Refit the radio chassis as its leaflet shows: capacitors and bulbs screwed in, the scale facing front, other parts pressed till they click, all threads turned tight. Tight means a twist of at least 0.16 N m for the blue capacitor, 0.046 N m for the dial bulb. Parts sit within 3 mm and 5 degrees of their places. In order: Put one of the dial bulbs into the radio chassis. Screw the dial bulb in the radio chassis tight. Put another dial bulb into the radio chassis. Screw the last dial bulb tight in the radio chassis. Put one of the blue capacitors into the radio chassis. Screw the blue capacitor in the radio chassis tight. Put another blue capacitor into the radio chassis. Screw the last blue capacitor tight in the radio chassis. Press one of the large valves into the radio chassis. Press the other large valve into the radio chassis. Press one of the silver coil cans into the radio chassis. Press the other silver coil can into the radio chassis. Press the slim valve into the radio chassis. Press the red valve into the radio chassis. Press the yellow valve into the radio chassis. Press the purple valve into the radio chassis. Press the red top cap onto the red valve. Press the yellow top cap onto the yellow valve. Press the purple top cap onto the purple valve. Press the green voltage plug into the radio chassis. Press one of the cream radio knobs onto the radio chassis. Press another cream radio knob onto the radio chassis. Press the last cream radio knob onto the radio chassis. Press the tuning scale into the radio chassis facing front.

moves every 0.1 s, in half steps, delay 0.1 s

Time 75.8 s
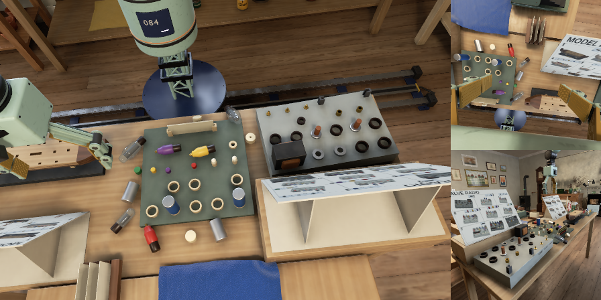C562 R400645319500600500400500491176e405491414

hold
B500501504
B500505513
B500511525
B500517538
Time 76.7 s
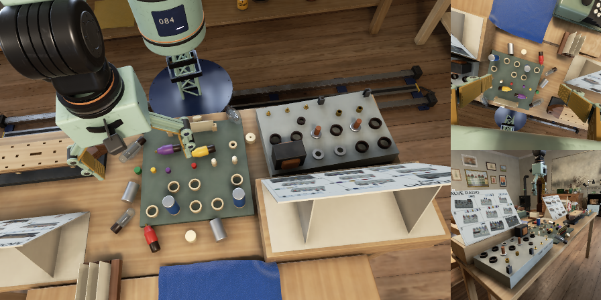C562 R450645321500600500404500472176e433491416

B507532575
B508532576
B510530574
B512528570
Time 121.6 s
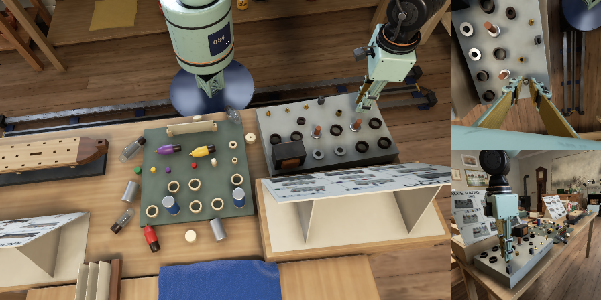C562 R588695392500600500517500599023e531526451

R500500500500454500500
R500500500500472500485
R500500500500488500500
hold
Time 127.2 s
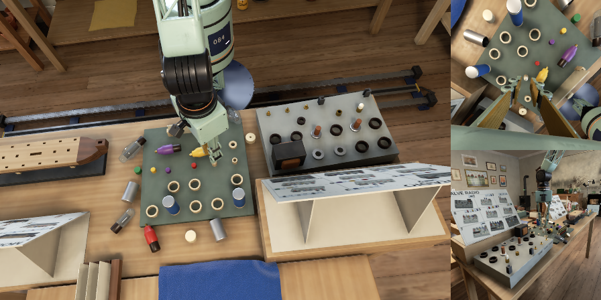C562 R472696353501600501442500582027e465520428

hold
R500502500
hold
hold
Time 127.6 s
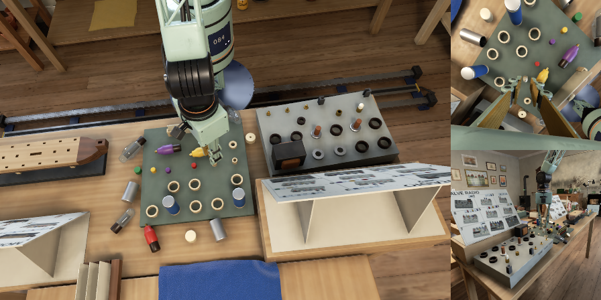C562 R472699353500600500442500582027e465522426

hold
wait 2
R502508500
R502516500
R502530500
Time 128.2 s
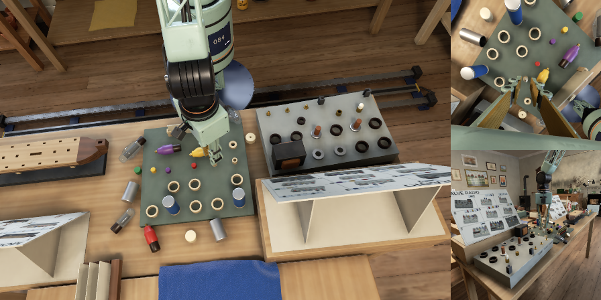C562 R472700353500600500442500582027e465522426

R502536502
R502534500
R500520500
hold
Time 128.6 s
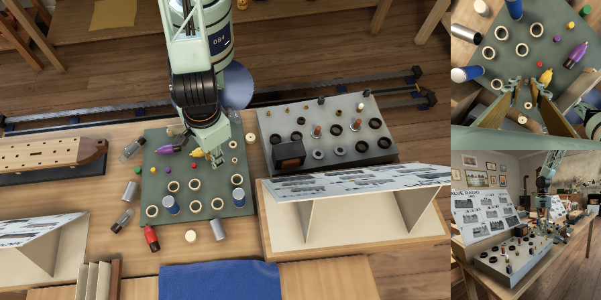C562 R473707353500600500442500582027e466526421

hold
R500500500
R500502500500500500473
hold
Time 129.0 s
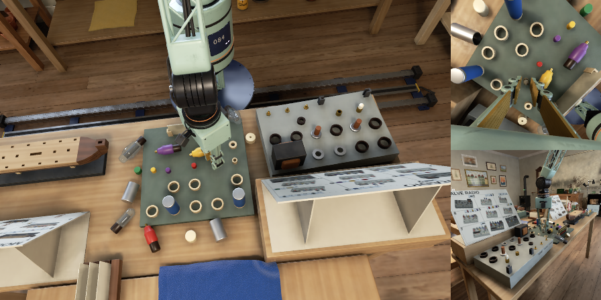C562 R473707353500600500442500582027e466526421

hold
hold
hold
hold
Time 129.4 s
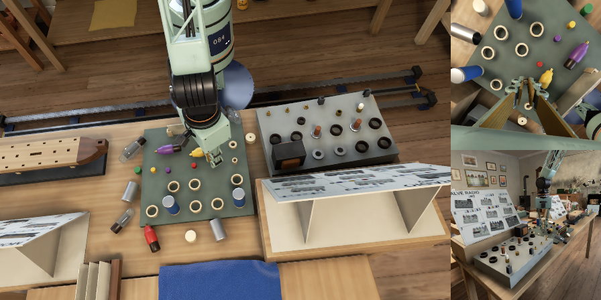C562 R473707353500600500442500582012e466526421

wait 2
R500490500
R500476500
R500452500
R504434501500496500500
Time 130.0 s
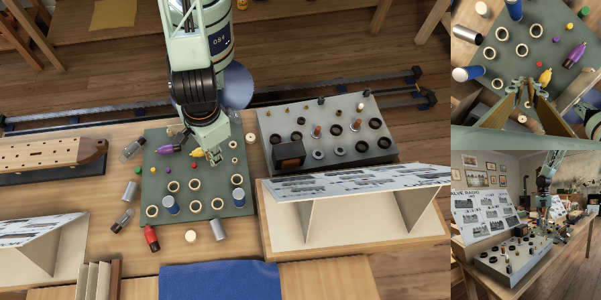C562 R473704353500600500442500582012e466525422

R516418501500480500500
R531414501502462500500
R543422503502446502500
R551438504502436502500
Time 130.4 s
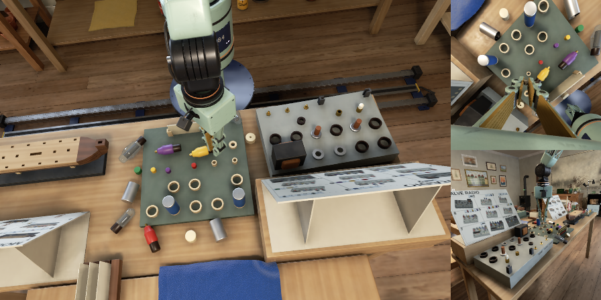C562 R476688354500600499431501572012e467516433

R558454505502432500500
R558464505502432500500
R556472507502432498500
R554474510502432498500
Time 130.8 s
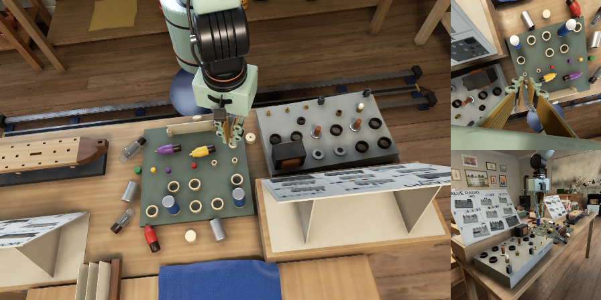C562 R488677355499600499405499530012e473512440

R554478510502432498500
R556482509502432498500
R554486510502432500500
R554488512502432500500
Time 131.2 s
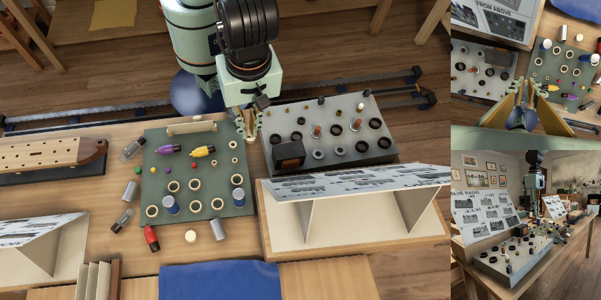C562 R501671357499600500404499471012e478510444

R555490514502432498500
R555492516500432498500
R553492516500432498500
R553494516502432498500
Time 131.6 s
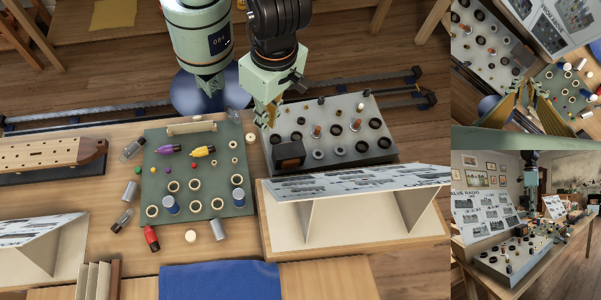C562 R513669360499600500432499427012e484510446

R553496518502432498500
R553498518502434498500
R553498518500434498500
R554500520500432498500
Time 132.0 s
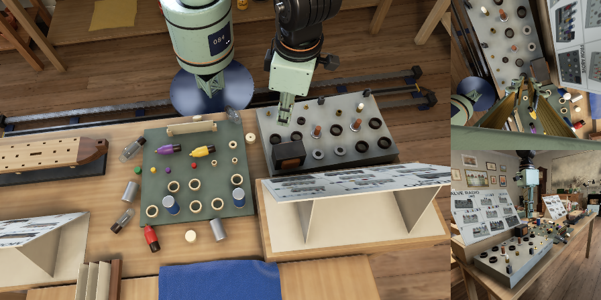C562 R525668364499600500477500403012e489510448

R552500522502432498500
R552502522502432498500
R552504522502432498500
R550506524502432498500
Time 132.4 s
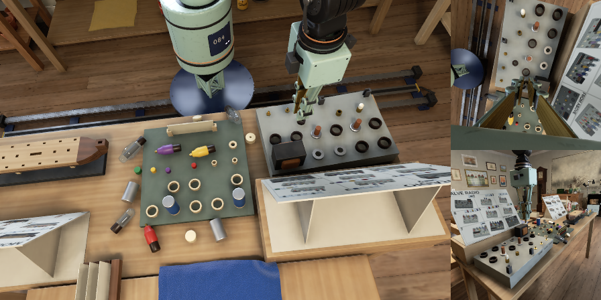C562 R537668369499600500530500405012e495510451

R550508524500432498500
R550508524500432498500
R551510526502432498500
R549512529502434498500
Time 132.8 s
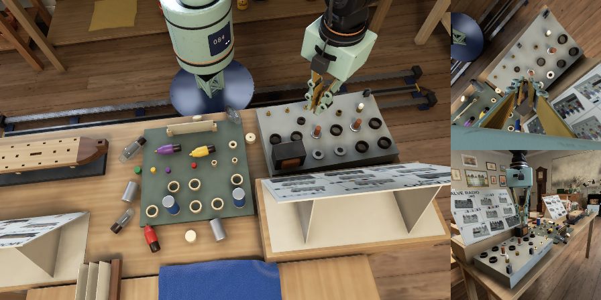C562 R548670374499600499574500433012e501511453

R549514529502434498500
R549516529500432498500
R547520529500432498500
R547522531502434498500
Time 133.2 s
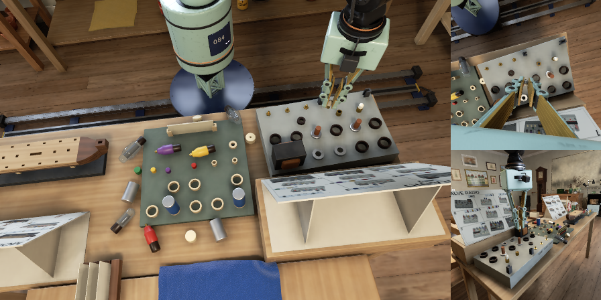C562 R557673379499600500596501472012e507512454

R545526529502436498500
R541530528502442498500
R534534525500450498500
R527538520500460498500
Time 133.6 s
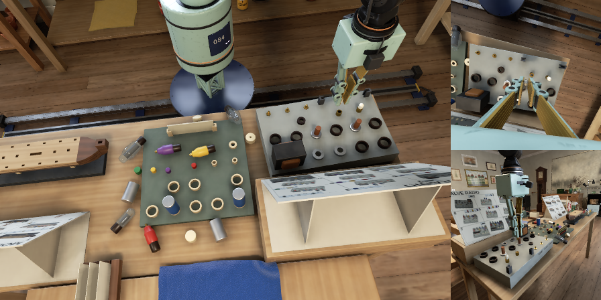C562 R568680387499600500597501525012e514515455

R518540513500472498500
R509540509502484498500
R505532505502492498500
R502522502
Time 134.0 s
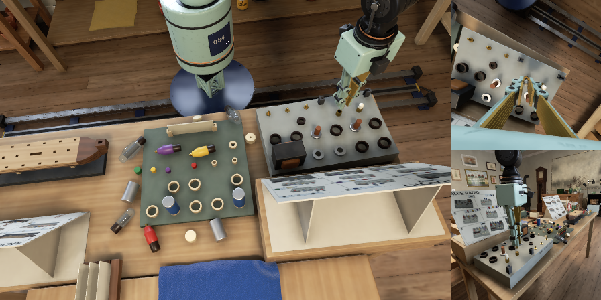C562 R572688389500600500590500543012e520518453

hold
hold
hold
hold
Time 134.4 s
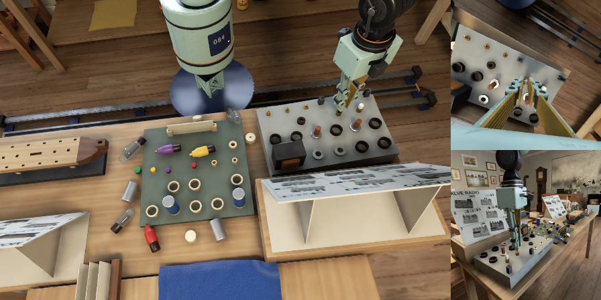C562 R572690389500600500590500543012e520520451

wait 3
R500504498
R500508498
R500510498
R500508500
R500508500498500500500
